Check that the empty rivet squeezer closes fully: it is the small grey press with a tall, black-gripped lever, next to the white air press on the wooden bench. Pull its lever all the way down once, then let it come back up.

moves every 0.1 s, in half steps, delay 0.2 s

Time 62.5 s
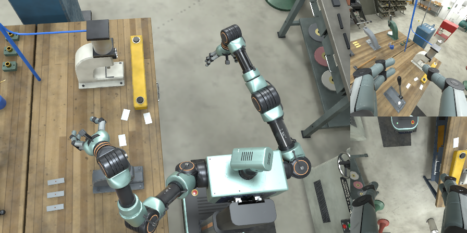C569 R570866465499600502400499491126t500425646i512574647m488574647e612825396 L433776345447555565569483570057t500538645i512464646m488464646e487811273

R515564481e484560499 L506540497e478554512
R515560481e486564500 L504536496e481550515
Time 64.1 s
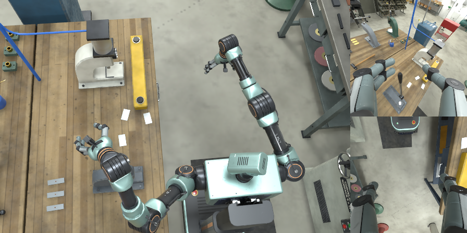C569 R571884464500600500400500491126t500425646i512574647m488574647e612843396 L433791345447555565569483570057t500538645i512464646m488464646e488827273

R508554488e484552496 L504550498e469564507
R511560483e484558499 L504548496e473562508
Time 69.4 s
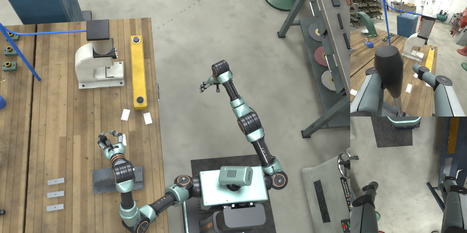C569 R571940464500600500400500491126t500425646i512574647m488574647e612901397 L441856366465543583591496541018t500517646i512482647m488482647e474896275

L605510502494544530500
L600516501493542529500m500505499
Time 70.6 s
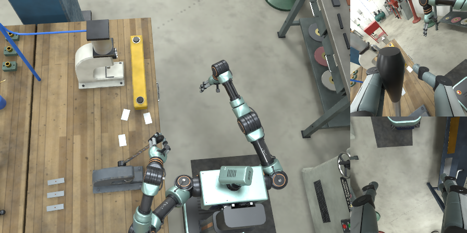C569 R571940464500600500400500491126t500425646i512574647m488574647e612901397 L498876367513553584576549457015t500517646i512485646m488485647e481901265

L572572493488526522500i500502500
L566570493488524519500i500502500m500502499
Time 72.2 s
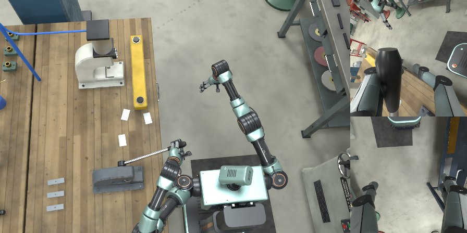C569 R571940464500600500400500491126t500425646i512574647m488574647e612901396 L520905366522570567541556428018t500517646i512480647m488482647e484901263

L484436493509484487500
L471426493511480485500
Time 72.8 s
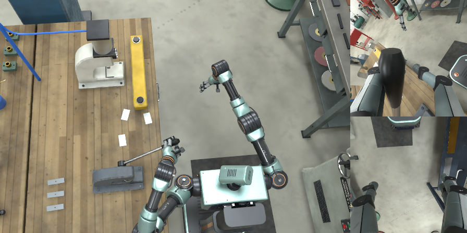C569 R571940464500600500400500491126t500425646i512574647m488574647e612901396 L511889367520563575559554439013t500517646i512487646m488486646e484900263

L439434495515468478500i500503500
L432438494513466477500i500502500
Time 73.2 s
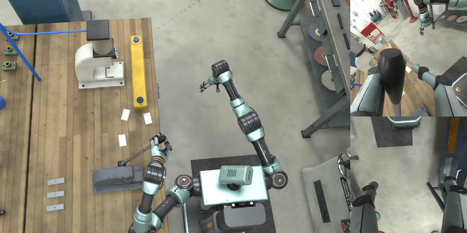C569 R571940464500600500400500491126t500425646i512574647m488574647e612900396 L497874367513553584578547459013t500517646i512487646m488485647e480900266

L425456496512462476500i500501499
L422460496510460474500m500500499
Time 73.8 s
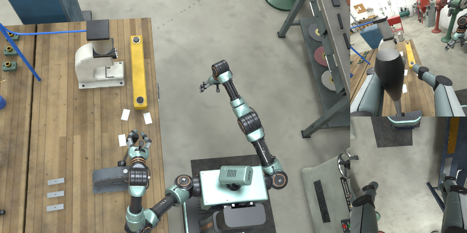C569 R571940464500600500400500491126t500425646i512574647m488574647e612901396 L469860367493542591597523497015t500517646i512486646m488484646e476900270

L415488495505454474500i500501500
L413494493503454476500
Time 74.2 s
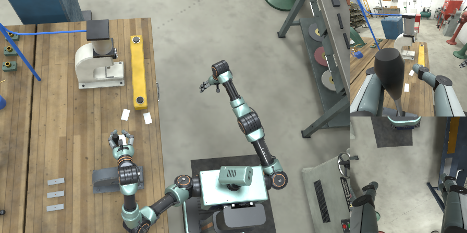C569 R571940464500600500400500491126t500425646i512574647m488574647e612901396 L449856366474542587596502528016t500517646i512484646m488483647e474897274

L435508494498460482500i500502500
L452508493497468486500m500503499
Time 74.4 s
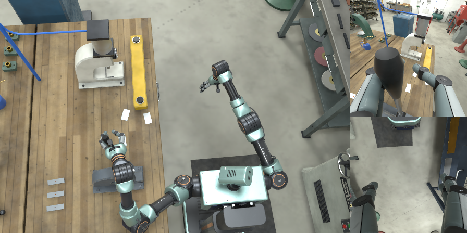C569 R571940464500600500400500491126t500425646i512574647m488574647e612901396 L438856366464545582590493543016t500517646i512484646m488483647e474895276

L464506494497474489500
L481502496i500502500
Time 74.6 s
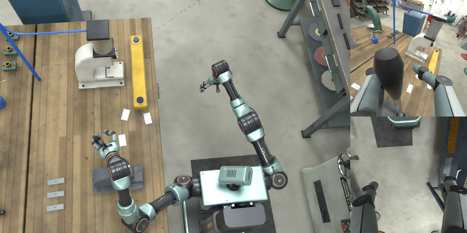C569 R571940464500600500400500491126t500425646i512574647m488574647e612901396 L430858365457548576582487555016t500517646i512484646m488483647e473894278

L497498497499492499500
hold
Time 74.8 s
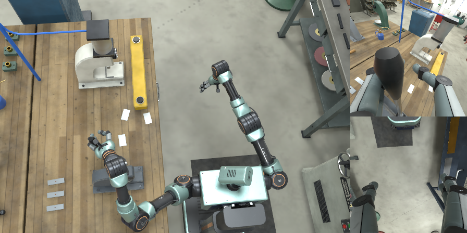C569 R571940464500600500400500491126t500425646i512574647m488574647e612901396 L425859365453551572576483562016t500517646i512484647m488484647e473892280

hold
L498500493500496500500t500502500i500499500m500500499
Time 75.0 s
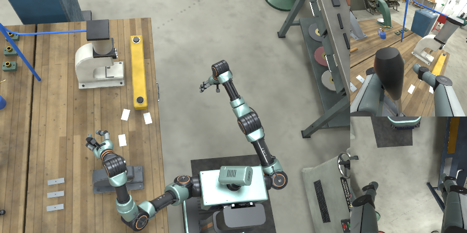C569 R571940464500600500400500491126t500425646i512574647m488574647e612900396 L424859365452552571575483564016t500517646i512484647m488484647e473892281

L490502490499494499500t500511500i500490500m500490500
L490502488499494499500t500519500i500479500m500482500
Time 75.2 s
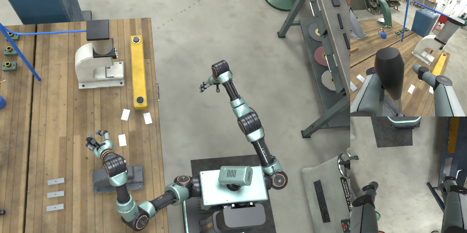C569 R571940464500600500400500491126t500425646i512574647m488574647e612900396 L424859365451552570575483564016t500517646i512484647m488484647e473891281

L492500482t500524500i500475500m500473500
L494500480m500481500
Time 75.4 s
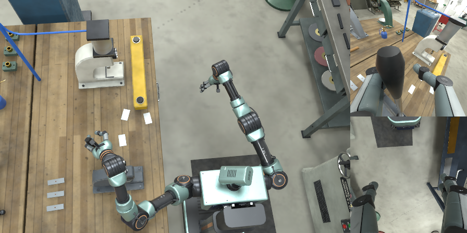C569 R571940464500600500400500491126t500425646i512574647m488574647e612900396 L422860364451553569573482565020t500520646i512482647m488482646e473892281

L496498480
L506496479
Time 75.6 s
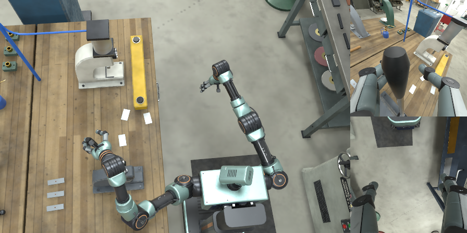C569 R572940464500600500400500491126t500425646i512574647m488574647e612901396 L421860363450553568572482567048t500534646i512467647m488469647e472893281

L515494475i500499500
L524490468
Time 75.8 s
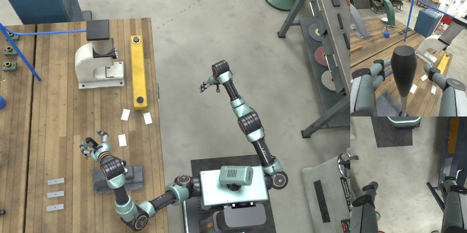C569 R571940464500600500400500491126t500425646i512574647m488574647e612901396 L420860361450553568572482567066t500542646i512459647m488459647e472893281

L531486461
L536482449
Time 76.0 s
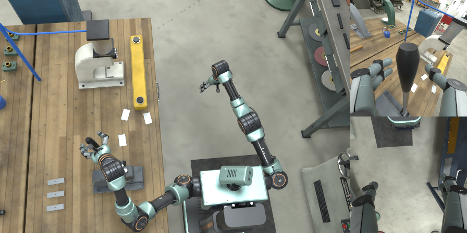C569 R571940464500600500400500491126t500425646i512574647m488574647e612901396 L421859358450553568572482567068t500543646i512458647m488458647e473894279

L539482438
L536484427
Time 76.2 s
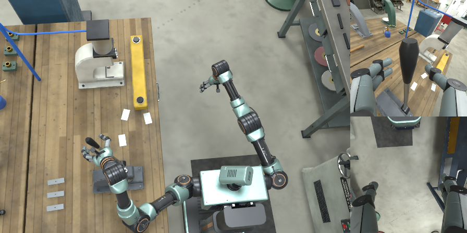C569 R571940464500600500400500491126t500425646i512574647m488574647e612901396 L424858354449553568572482567068t500543646i512458647m488458647e474894277

L530486418
L522486414
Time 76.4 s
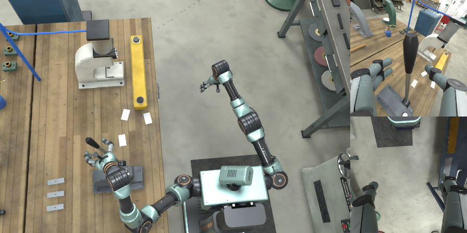C569 R571940464500600500400500491126t500425646i512574647m488574647e612901396 L429856346449553568572483567068t500543646i512458647m488458647e479894272

L518488419
L515490432
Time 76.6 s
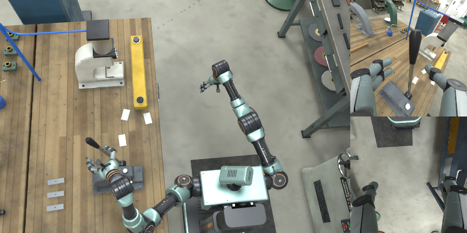C569 R571940464500600500400500491126t500425646i512574647m488574647e612901396 L431855339449553568572483567068t500543646i512458647m488458647e480895270

L511492447
L507496471
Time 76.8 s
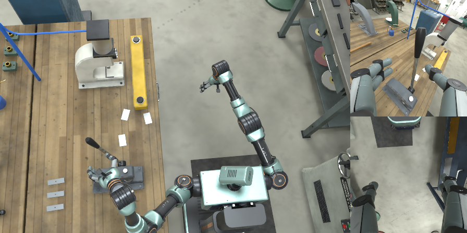C569 R571940464500600500400500491126t500425646i512574647m488574647e612901396 L433853331449553568572482567069t500543646i512458647m488458647e483895267

hold
L503500497
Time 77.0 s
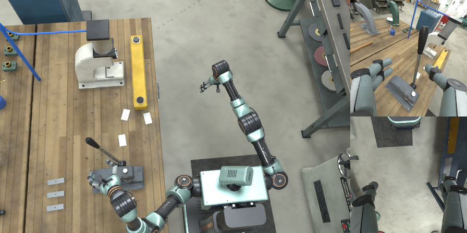C569 R571940464500600500400500491126t500425646i512574647m488574647e612901396 L434853325450553568572482567069t500543646i512458647m488458647e485895265

hold
hold
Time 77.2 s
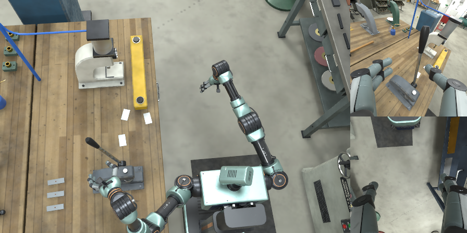C569 R571940464500600500400500491126t500425646i512574647m488574647e612901396 L434852324450553568572482567069t500543646i512458647m488458647e485895265

hold
hold
L501500499
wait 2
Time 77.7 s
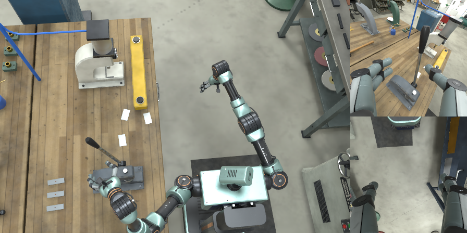C569 R571940464500600500400500491126t500425646i512574647m488574647e612901396 L434852324450553568572482567069t500543646i512458647m488458647e485895265

hold
hold
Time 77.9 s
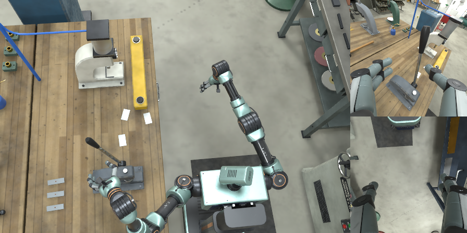C569 R571940464500600500400500491126t500425646i512574647m488574647e612901396 L434853324450553568572482567069t500543646i512458647m488458647e485895265

hold
hold
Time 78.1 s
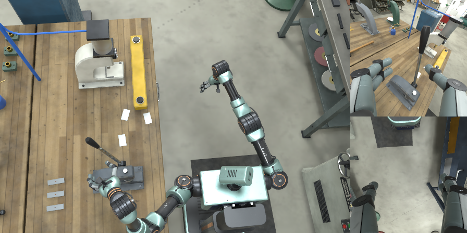C569 R571940464500600500400500491126t500425646i512574647m488574647e612901396 L434853324450553568572482567069t500543646i512458647m488458647e485895265

hold
hold
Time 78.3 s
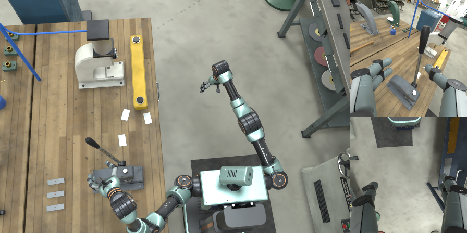C569 R571940464500600500400500491126t500425646i512574647m488574647e612901396 L434853324450553568572482567069t500543646i512458647m488458647e485895265

hold
hold
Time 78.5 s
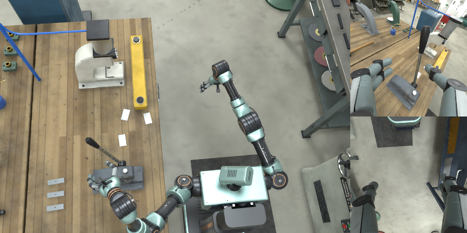C569 R571940464500600500400500491126t500425646i512574647m488574647e612901396 L434853324450553568572482567069t500543646i512458647m488458647e485895265

hold
hold
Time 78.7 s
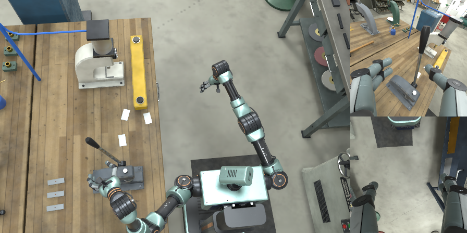C569 R571940464500600500400500491126t500425646i512574647m488574647e612901396 L434853324450553568572482567069t500543646i512458647m488458647e485895265

done
